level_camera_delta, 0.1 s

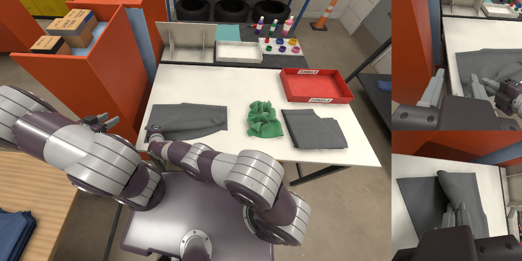R -214 735 429, -25 57 78, 7 -79 61, 6. L -369 567 386, 29 50 81, 94 1 -34, 46. Base. Head 12 60. Camera 815, 0 87 50, 100 0 0

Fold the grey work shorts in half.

R501515486494498502499 L500500500 E499500
